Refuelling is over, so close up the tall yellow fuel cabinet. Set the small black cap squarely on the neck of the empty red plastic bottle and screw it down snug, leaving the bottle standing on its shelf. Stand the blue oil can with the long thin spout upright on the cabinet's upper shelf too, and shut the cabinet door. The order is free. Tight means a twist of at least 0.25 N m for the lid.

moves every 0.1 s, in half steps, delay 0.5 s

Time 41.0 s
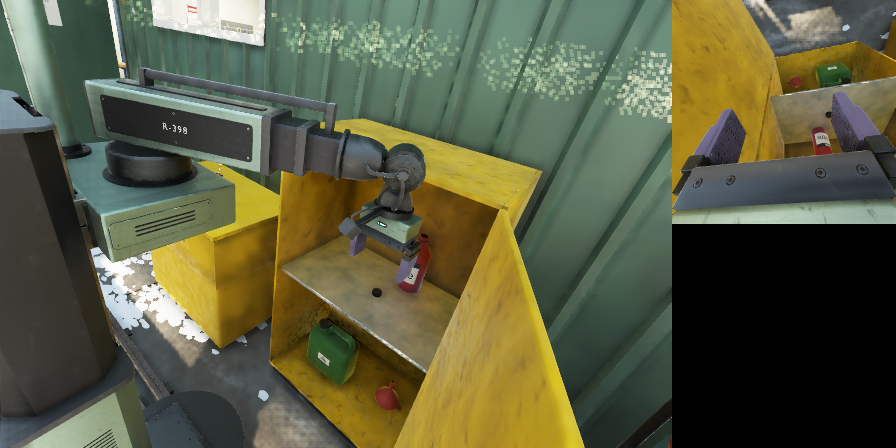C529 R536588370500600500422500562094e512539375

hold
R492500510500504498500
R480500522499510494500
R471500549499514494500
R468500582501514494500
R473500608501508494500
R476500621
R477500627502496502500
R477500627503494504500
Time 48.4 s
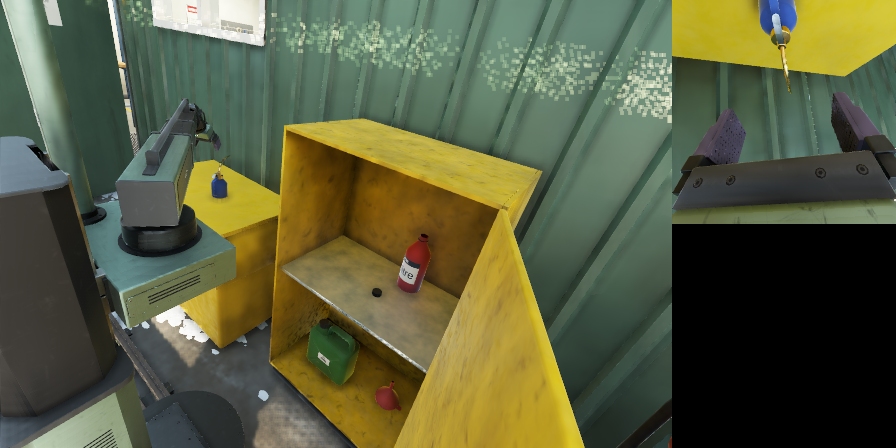C529 R370618596509580559401500515094e373579543

R500552500e500542500
R500552500e500542502
R500550500e500542500
R500550500e500542500
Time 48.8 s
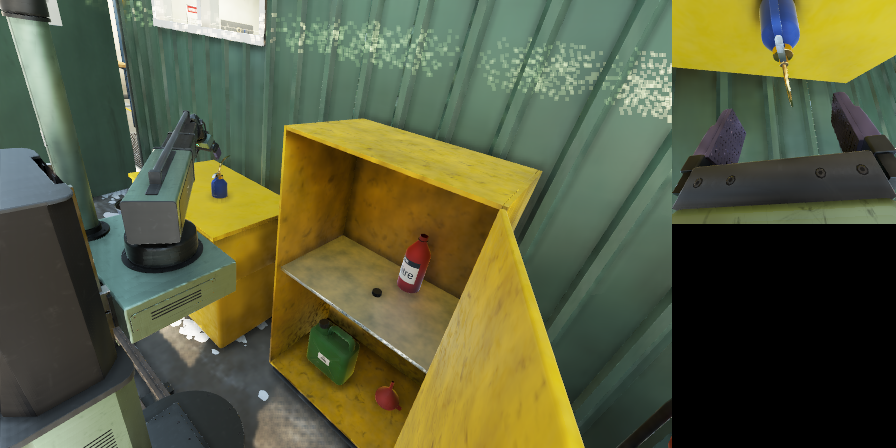C529 R370628596509580559401500515094e373589543

R500552500e498542502
R500552500e500542502
R500552500e500542502
R500550500e500542500
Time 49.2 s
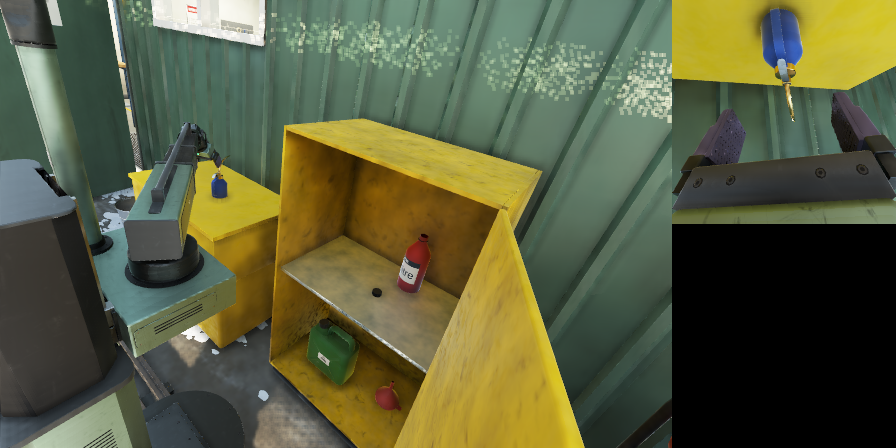C529 R370638596509580560401500515094e373599543

R500550500e500542500
R500546500e500542498
R500538500e499542496
R500528500e499530496
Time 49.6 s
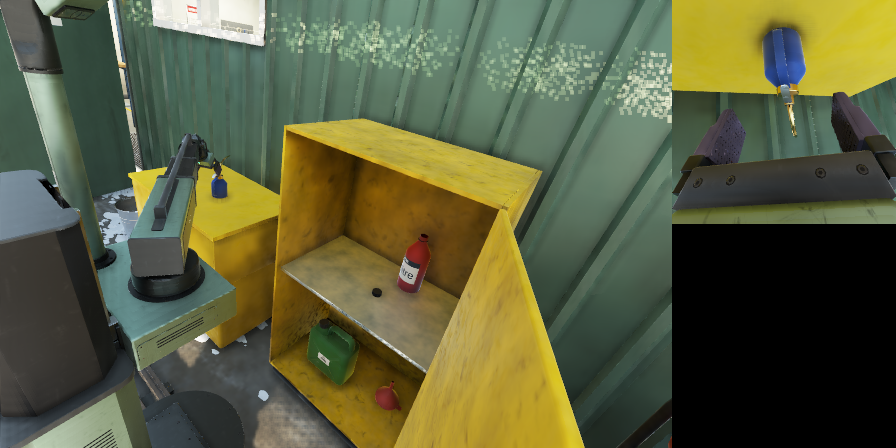C529 R370648596509580559401500515094e373609543

R500518500e500518498
R500508500e500508500
hold
hold
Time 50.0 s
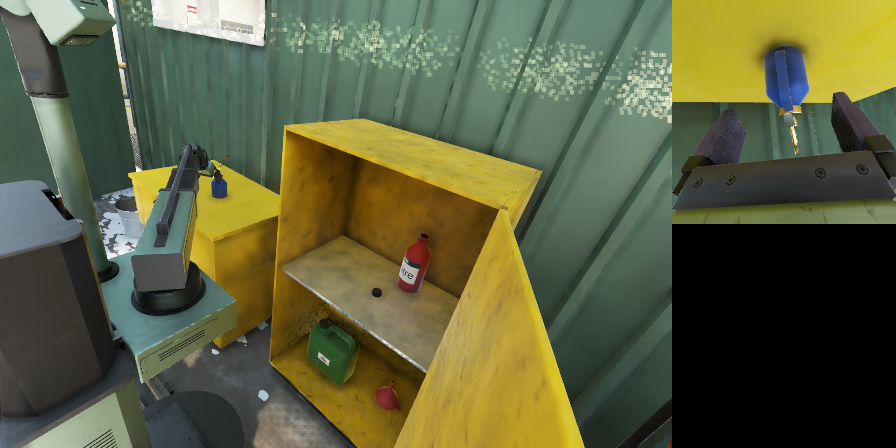C529 R370657596509579561401500515094e373619543

R502498522502500500472
R505498546
R508500570502500500500
R510498582
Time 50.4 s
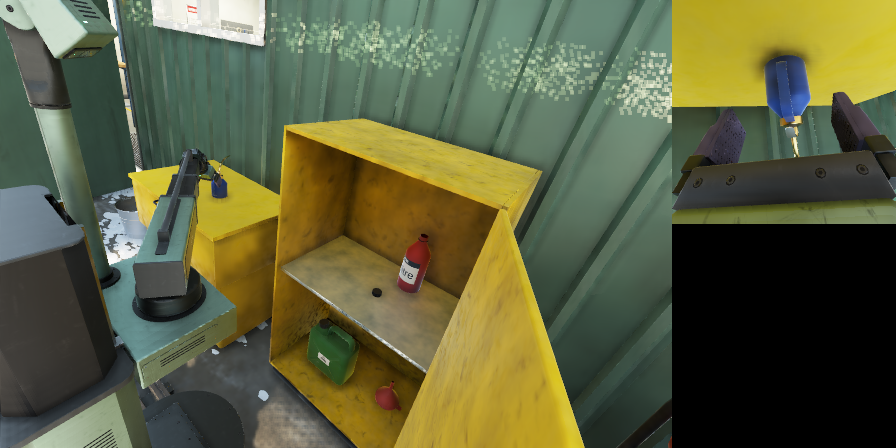C529 R370660596509579561401500515094e373621543

R510498578502500500500
R509498564
R508498549
R505500536
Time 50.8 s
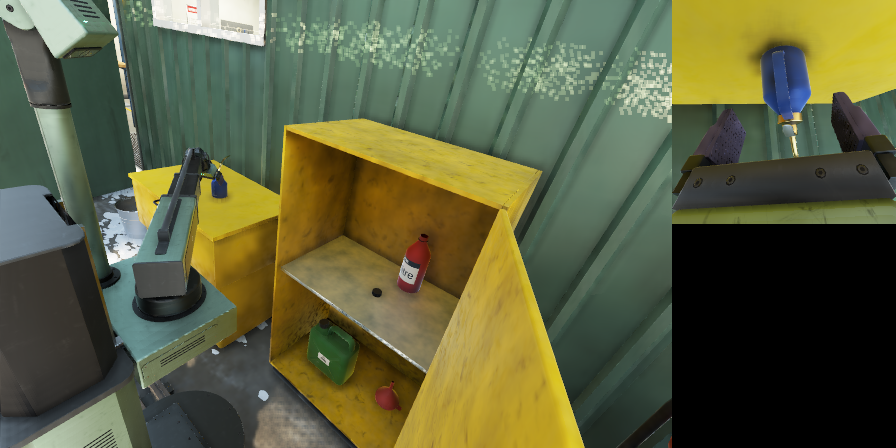C529 R371659605509578562401500515086e373621551

R502500520
hold
hold
R500500498502500500460
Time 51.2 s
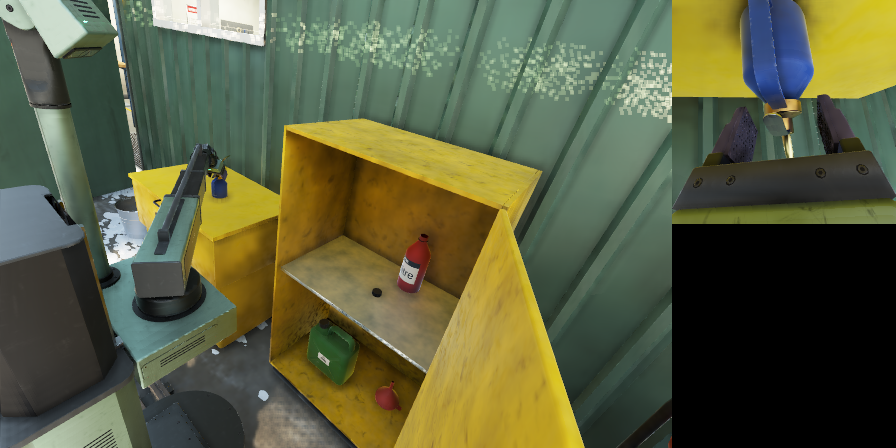C529 R373659620509578562401500515066e375621565

R500500500502500500460
R500500500500500500460
R500500500500500500460
R500498500500500500460
